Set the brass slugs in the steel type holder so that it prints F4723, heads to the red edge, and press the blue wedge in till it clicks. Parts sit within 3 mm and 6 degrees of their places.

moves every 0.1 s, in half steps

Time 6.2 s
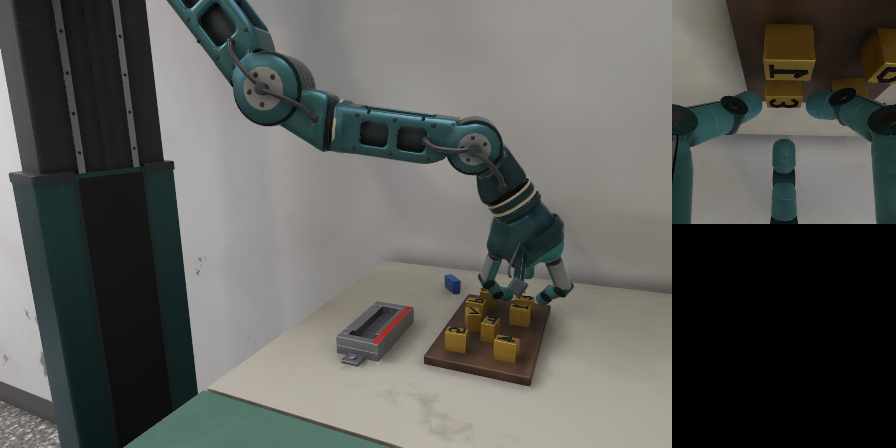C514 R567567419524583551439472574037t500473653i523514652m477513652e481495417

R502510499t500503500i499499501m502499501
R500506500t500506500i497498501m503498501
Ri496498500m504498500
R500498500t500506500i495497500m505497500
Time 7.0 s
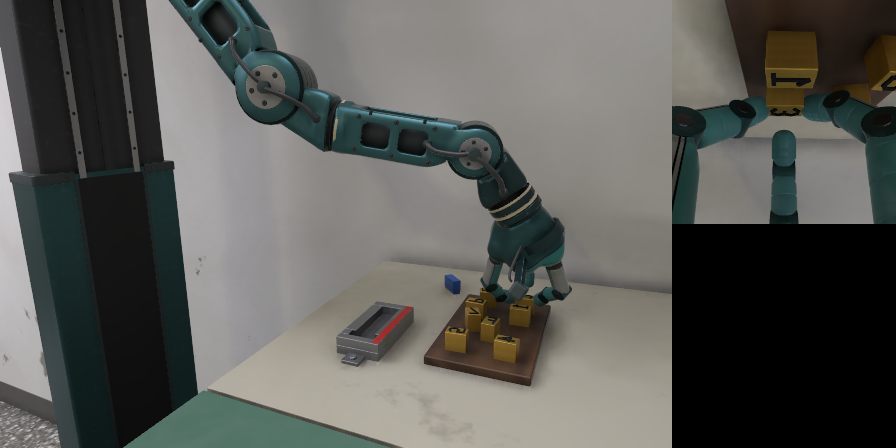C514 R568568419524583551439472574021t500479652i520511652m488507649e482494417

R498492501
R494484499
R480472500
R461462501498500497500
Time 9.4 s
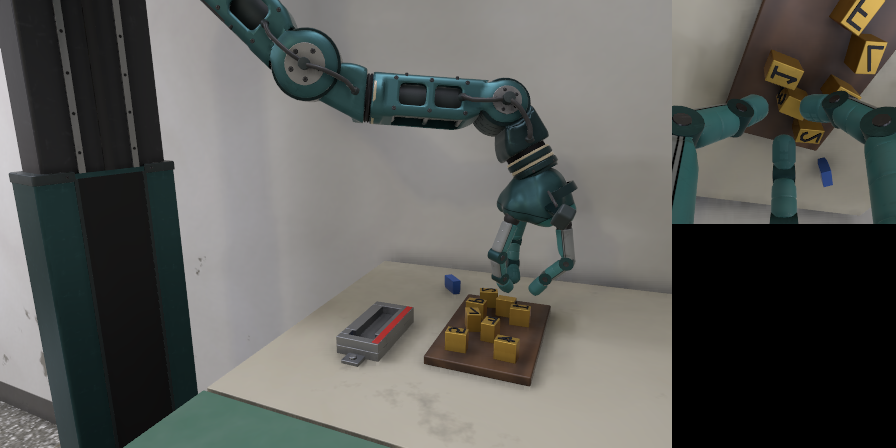C514 R564563415487599508417485553028t500478652i519511652m481511652e492487425

R500502500
hold
R500500500
R498514501
R498528501
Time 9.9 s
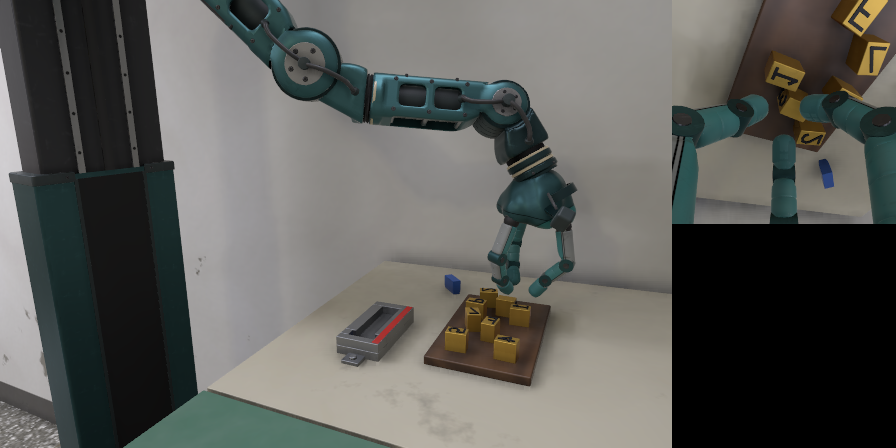C514 R564564415488599508417486553028t500478652i519511652m481511652e492487425

R498530501
R500528500
R500522500
R500514500t500502500m501499500
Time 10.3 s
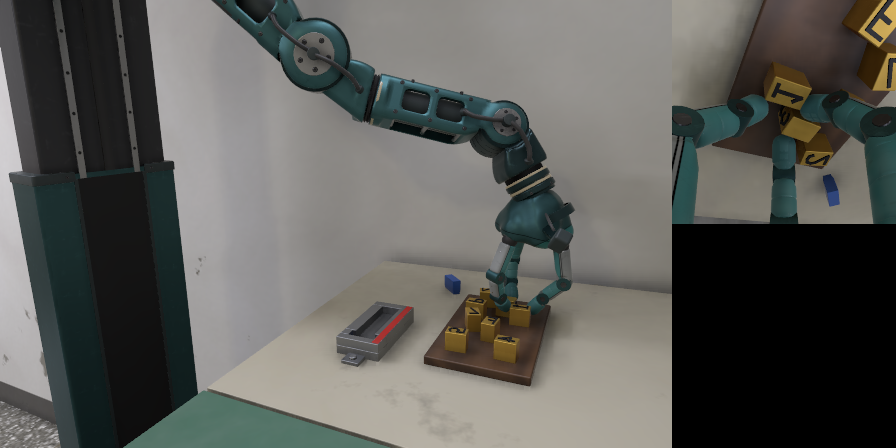C514 R563570415488599508417485553028t500478652i519511652m481511652e496484424

Rt500504500m503498500
R499500498t500504500
Rt500504500m503498500
Rt500504500m503498500
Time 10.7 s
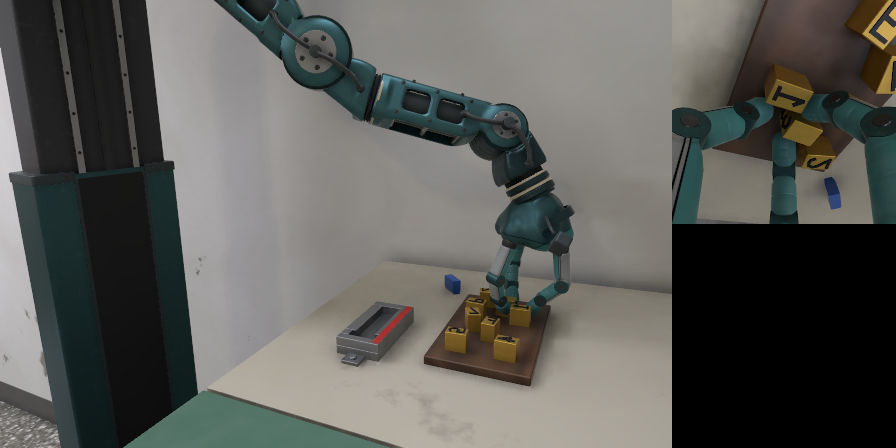C514 R563571415488599508417486554023t500482652i519511652m484509652e496483424

Rt500504500m503498500
Rm504498500
Rt500501499i496498499m503498499
Rt500504497i492495497m506496496
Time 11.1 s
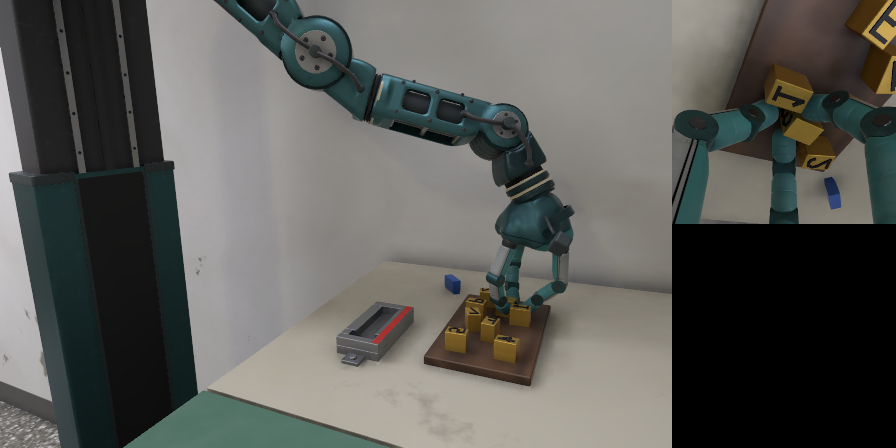C514 R563571415488599508417486554018t500486652i519511652m486508652e496484424

Rt500507496i489493495m509495494
hold
Rt500503499
hold
hold
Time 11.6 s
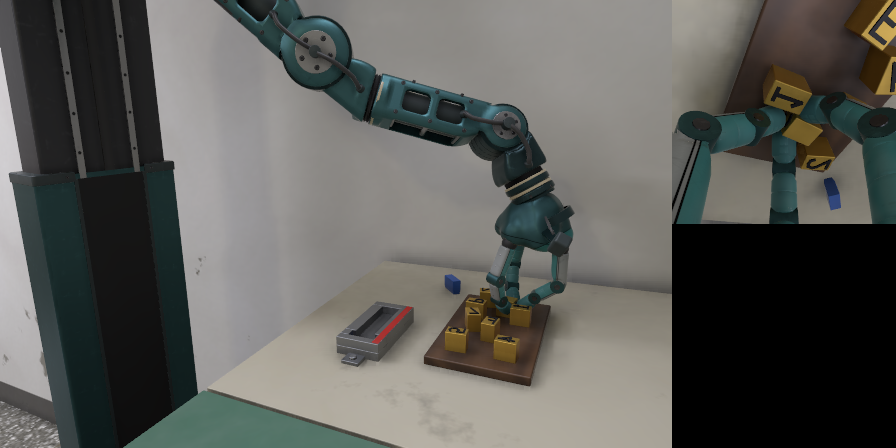C514 R563571415488599508417486554012t500492649i518510652m488507651e496484424

R500492500499502498500
R500484500
R497474502499502491500
R490468507494504482500
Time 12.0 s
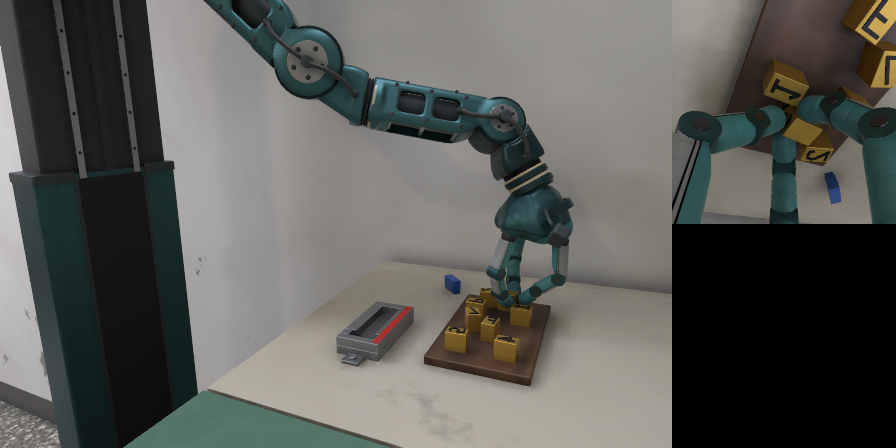C514 R563568415491599507417489555011t500492649i518510652m488507651e491488425

R471470518484510474500
R457472526478518469500
R446474531474522464500
R432476542467526457500
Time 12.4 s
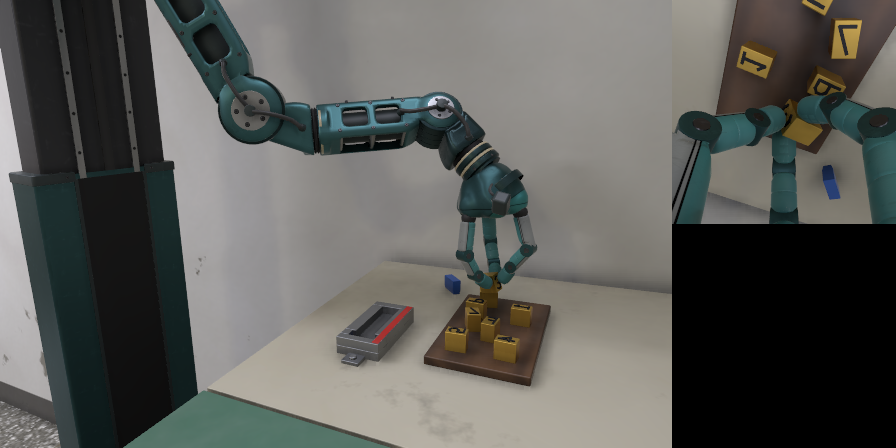C514 R556561420514599492425516564011t500492649i518510652m488507651e469502431

R419482551460524448500
R413494553455510444500
R413508550452492443500
R418526547452470443500
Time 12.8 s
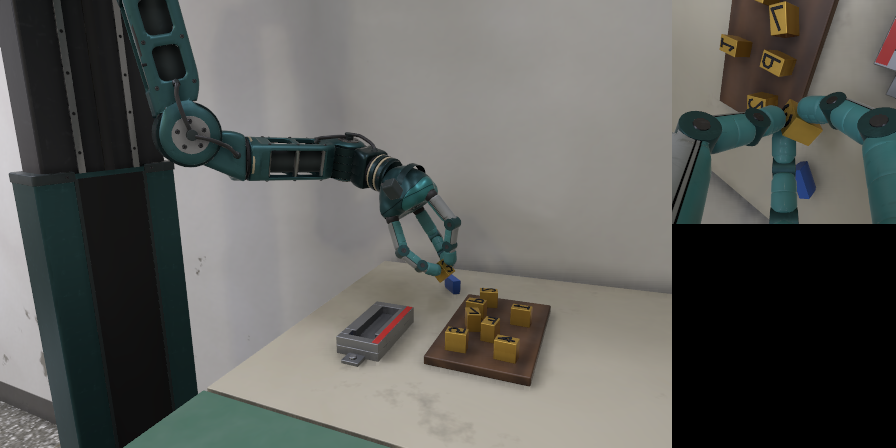C514 R538559430550577460446563556011t500492649i518510652m488507651e443509433

R426540544454456450500
R440548536465452461500
R459546525477458475500
R476534515489474488500
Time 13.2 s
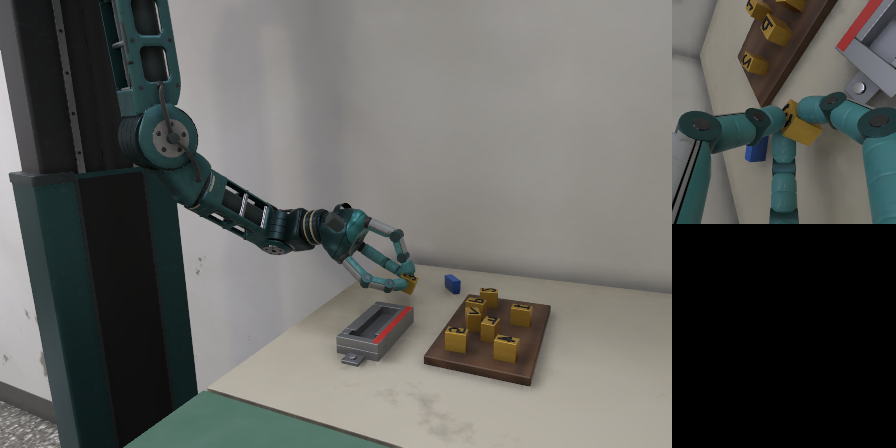C514 R525567437582546465458589519011t500492649i518510652m488507651e437509430

R491520509496488498500
R497510502
R497504500500500500500
R499500498
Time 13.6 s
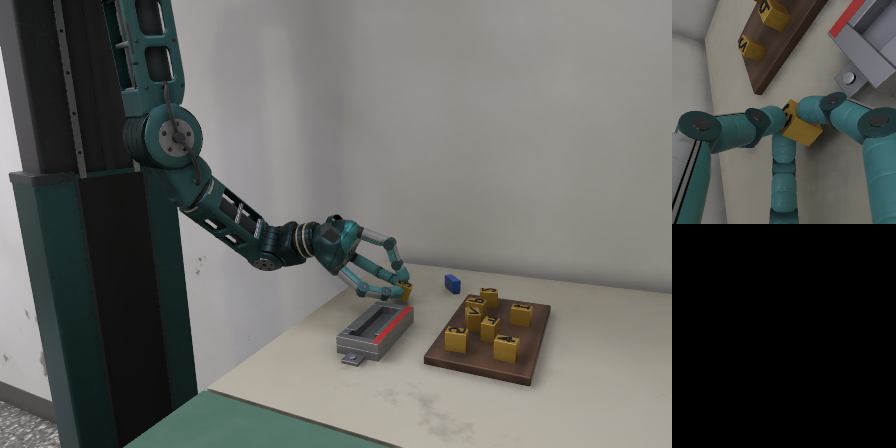C514 R524570438584544468459590516011t500492649i518510652m488507651e438509431

hold
R501502502
R501506504
R501508504m508496496
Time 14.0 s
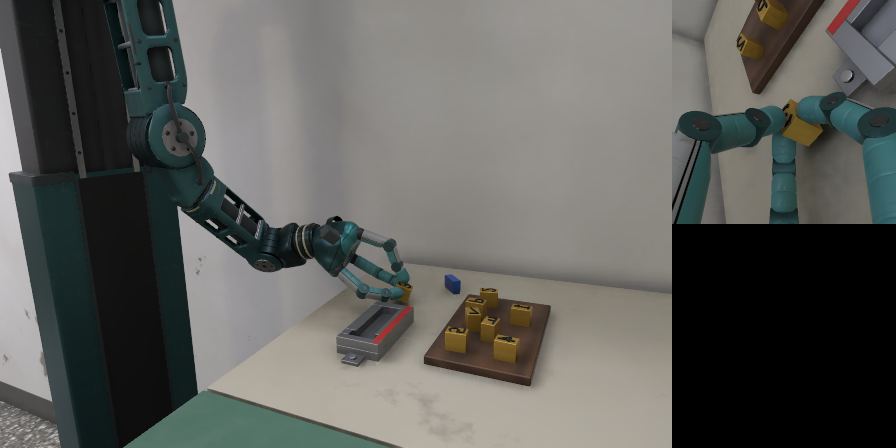C514 R524570439584544468459590516011t500492649i518510652m488507651e439509432

R502506503
R501504502i493497497m505497497
Ri498499499m501499499
Rt500499500i501500500m499500500
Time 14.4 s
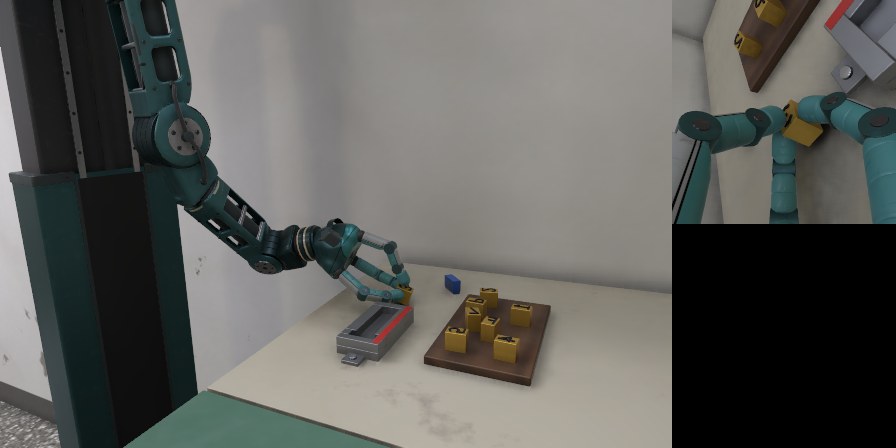C514 R525571439584544468459590516013t500492649i518510652m487508651e440509433

R500500500t500498500i501501500m499500500
Rt500497500i502501500m499501500
Rt500497501i502501500m498501500
Rt500489502i506503500m493504500
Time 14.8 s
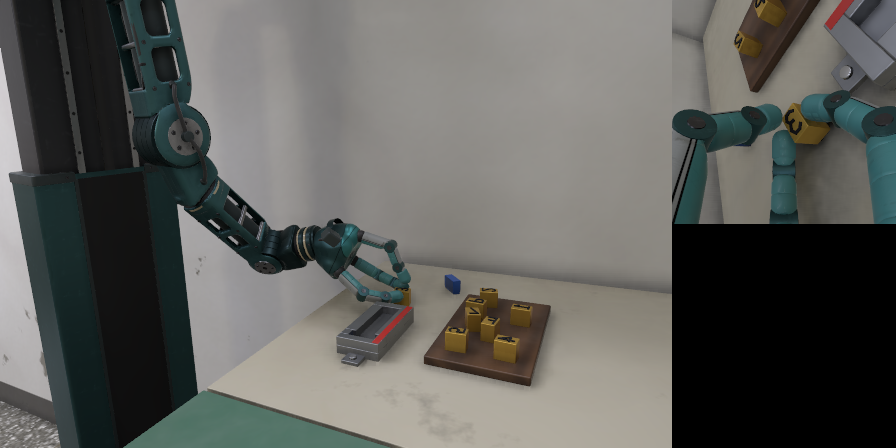C514 R525571439584544468459590516018t500489649i520512652m485509651e440509434

Rt500487502i506504500m492504500
Rt500488502i504502500m494504501
Ri501500500m496502501
Rt500496501i498499500
hold
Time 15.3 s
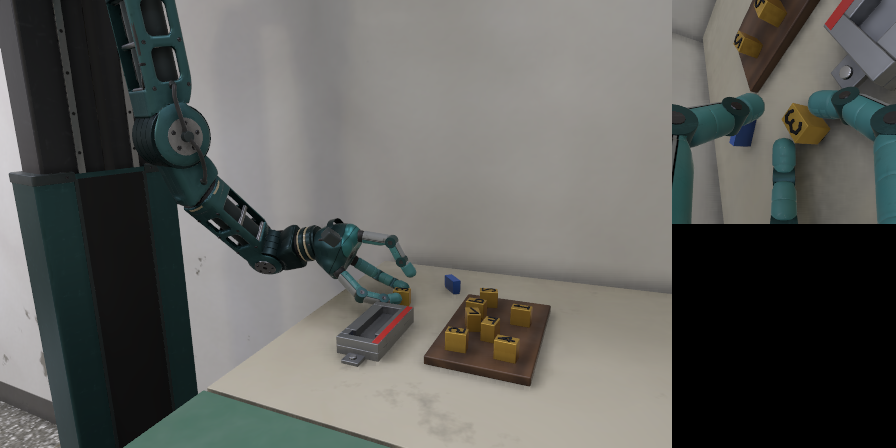C514 R525571439584544468459590516037t500474652i524514652m477513652e440509433

hold
R500492500
R500482500501500502500
R500472497510502507500
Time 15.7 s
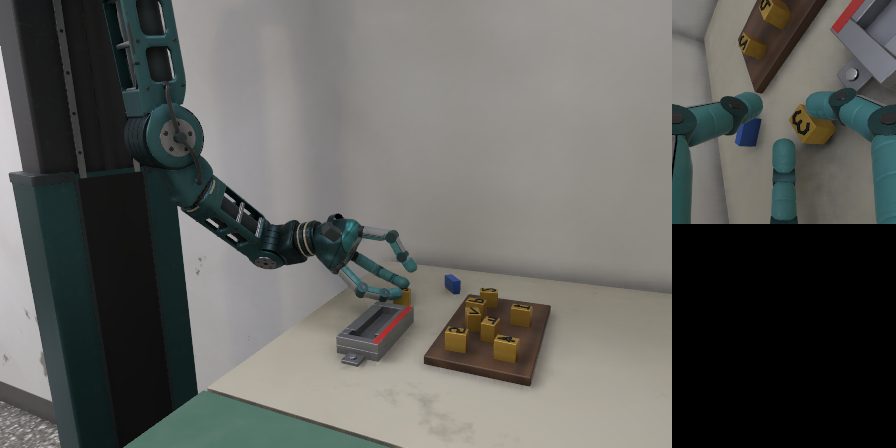C514 R525569439583546468458589517036t500473652i523513652m477513652e438509431

R500466497523502515500
R502472496537504528500
R505480496550506535500
R506484498555506539500
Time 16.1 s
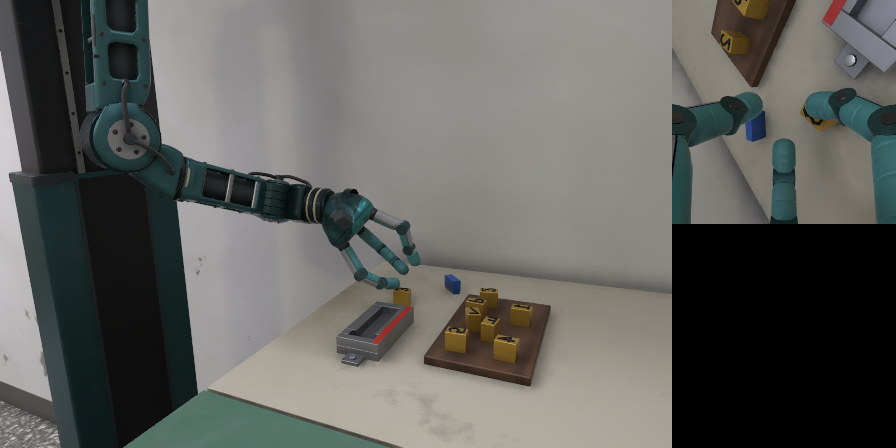C514 R525564439569571484441567544037t500473652i523513652m477513652e426508422

R504488499555506539500
R504490499553506536500
R506494498548504532500
R506496498545504532500
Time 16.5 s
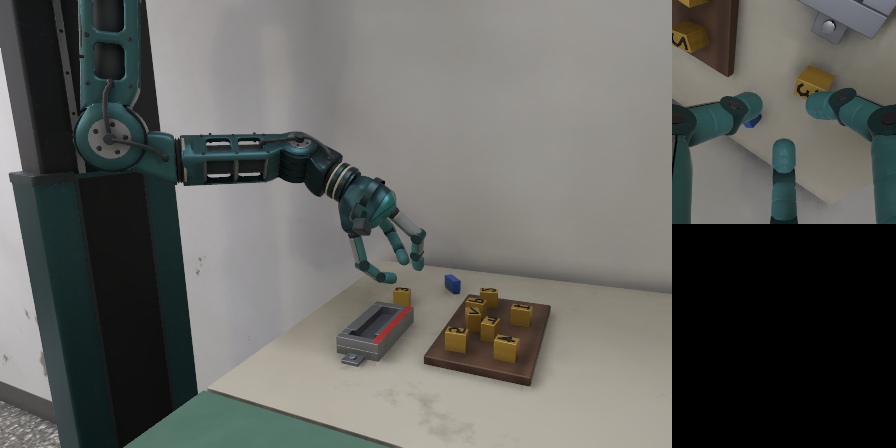C514 R526563439547587513430528565037t500473652i523513652m477513652e423508425

R503500498546506533500
R504502499550506535500
R506502498550504535500
R504500499541502530500
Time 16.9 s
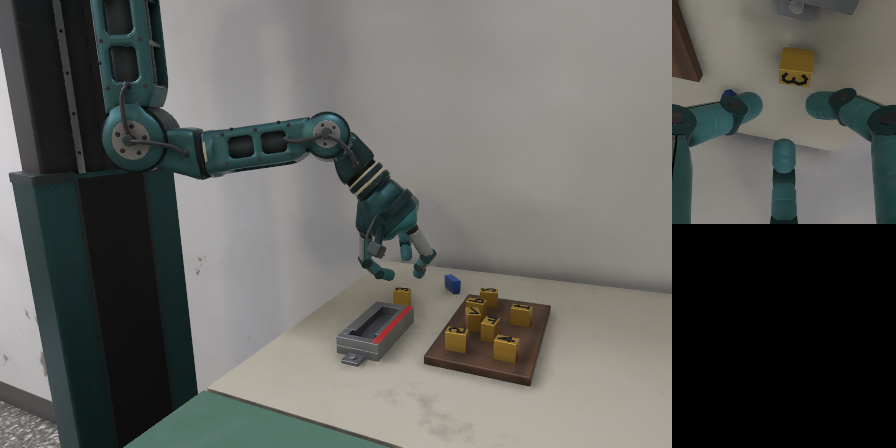C514 R526563439526586544431485571037t500473652i523513652m477513652e432509429

R503500500531500522500
R500500500517500513500
hold
hold
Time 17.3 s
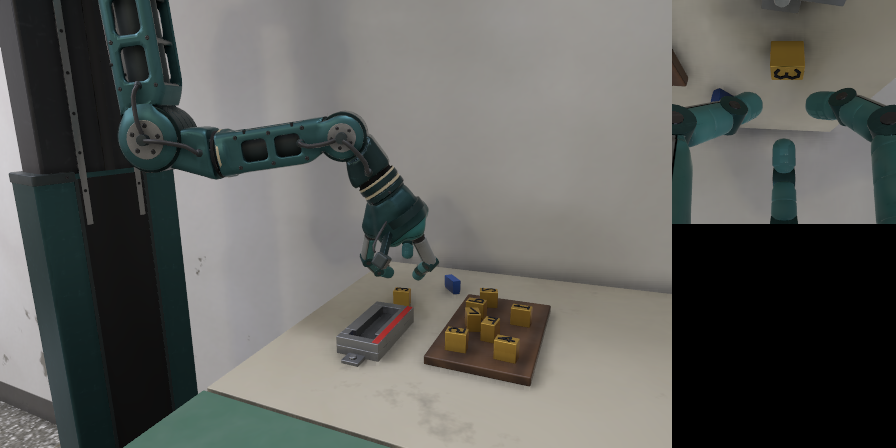C514 R526563439519583553433472568037t500473652i523513652m477513652e438509428

hold
R498516501
R498530501
R498534501
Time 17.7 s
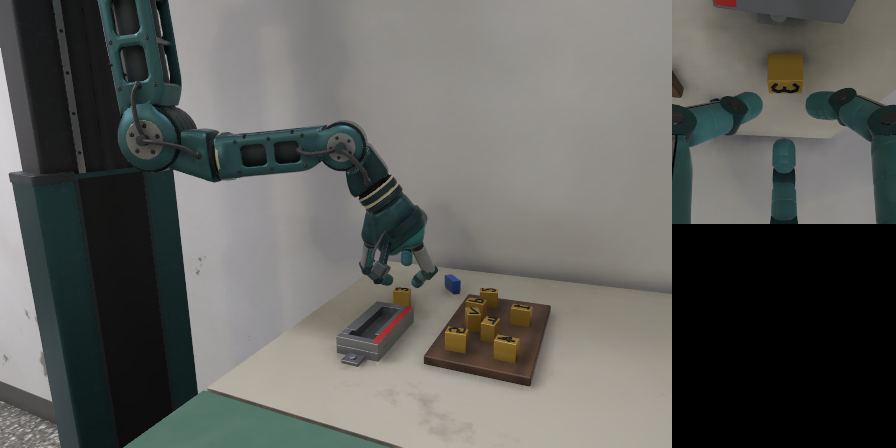C514 R526567440519583552433472568037t500473652i523513652m477513652e437509428

R500528500
R500520500
R500512500t500502500i499499500m502499500
Rt500504500i497498500m504498500
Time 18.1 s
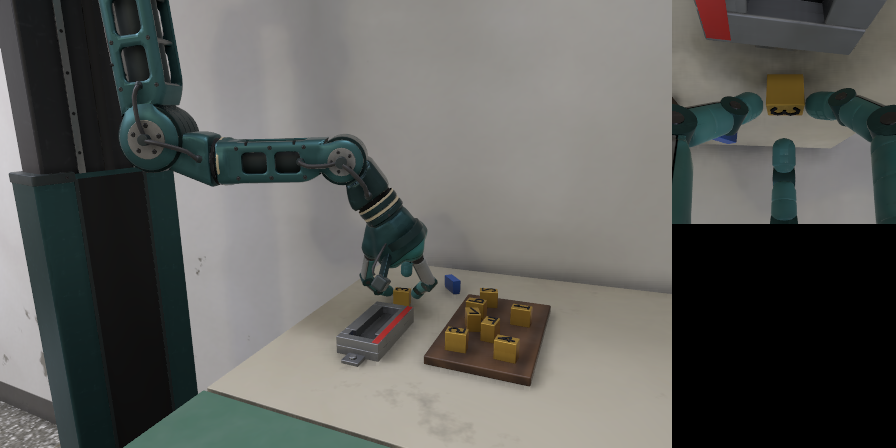C514 R526571440519583552433472568035t500474652i523513652m478513652e438509428

hold
Rt500504500i497498500m504498500
Rt500504500i499500500m504498500
Rt500501500i498499500m501499500
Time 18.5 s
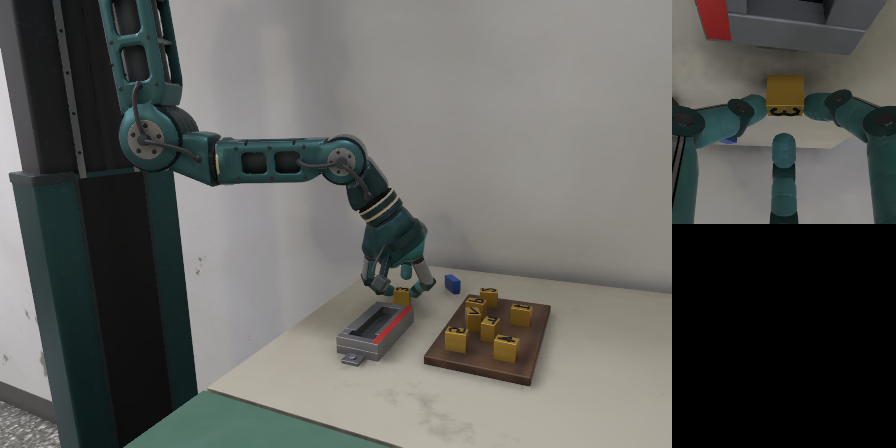C514 R526571440519583552433472569028t500478653i521512652m482510652e438509428

Rt500504498i493496497m506497497
R500498500t500508496i487493494m510494494
R500492500t500510495i486492493m511494494
R498482497t500511496i486492494m508495496
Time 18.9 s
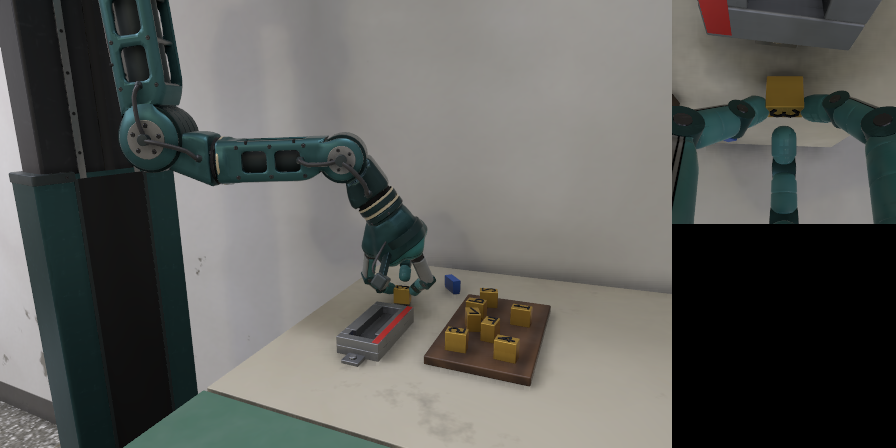C514 R526570440519583552433472569018t500479652i519511652m492505647e438509428

R492470481499504496500
R483460466496508491500
R472460444494512485500
R465470427492514481500
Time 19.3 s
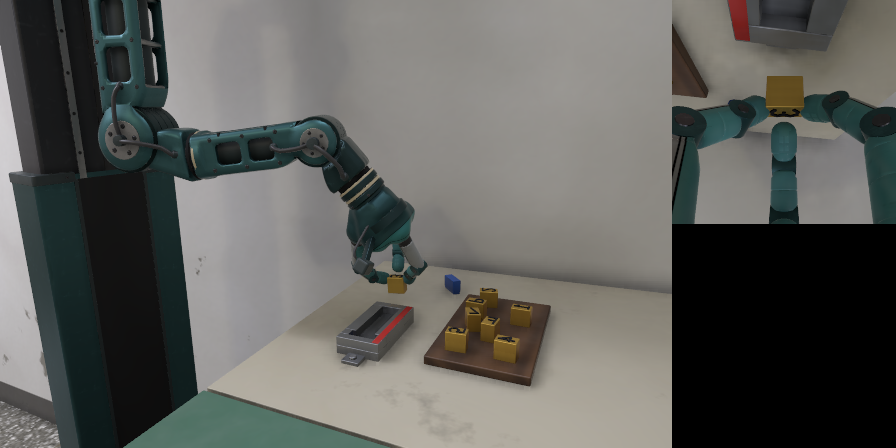C514 R521562430530583548436480574016t500479652i519511652m495503645e430509430

R464488430492514481500
R472504444493512483500
R485510466495508489500
R495512486
